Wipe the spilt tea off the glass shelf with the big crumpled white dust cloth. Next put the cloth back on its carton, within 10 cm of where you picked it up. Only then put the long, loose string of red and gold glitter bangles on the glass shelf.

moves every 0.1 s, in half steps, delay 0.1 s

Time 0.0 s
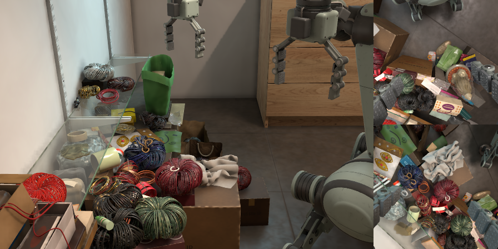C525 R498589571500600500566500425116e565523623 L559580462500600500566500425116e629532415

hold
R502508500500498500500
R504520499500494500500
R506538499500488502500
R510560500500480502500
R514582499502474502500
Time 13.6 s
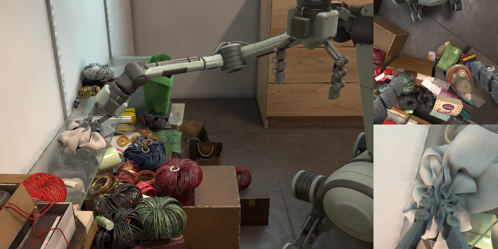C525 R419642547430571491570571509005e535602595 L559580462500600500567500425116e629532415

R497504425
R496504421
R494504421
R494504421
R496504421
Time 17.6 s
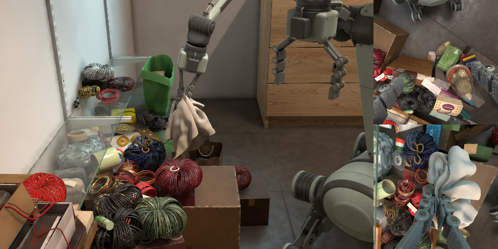C525 R500628566477597500597523498005e562532626 L559580462500600500567500425116e629532415

R589550514500506484500
R571562513501504485500
R549576507499502488500
R526592504500500492500
R511600504501500496500
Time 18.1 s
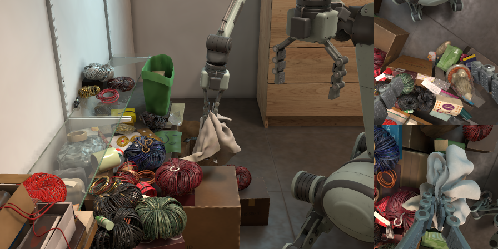C525 R517645569489599501599511495005e562532626 L559580462500600500567500425116e629532415

R504602501
R502600500500502498500
R499592494500502498500
R493582489
R486568485
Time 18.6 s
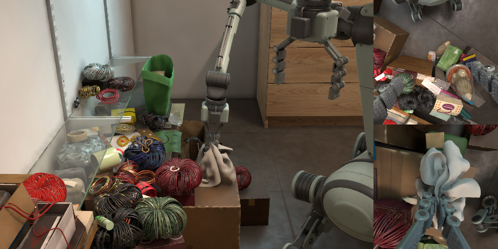C525 R517672568491600501599509494005e550551624 L559580462500600500567500425116e629532415

R485558481
R488542484
R491528490500500500500
R495512495
R498504498
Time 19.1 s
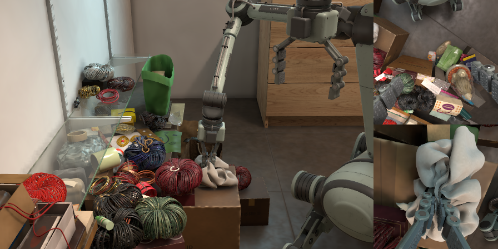C525 R514685565491600501599509494005e546568622 L559580462500600500567500425116e629532415

hold
hold
R502500500500500500540
R500500500500500500540
R500502500500500500540
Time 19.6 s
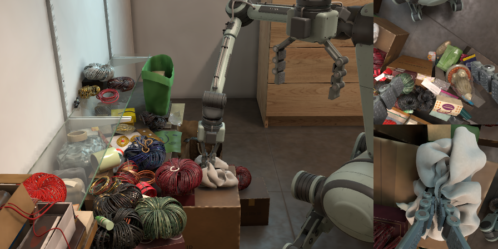C525 R514685564491600501599509494009e546568622 L559580462500600500567500425116e629532415

R500502500500500500537
hold
hold
hold
hold
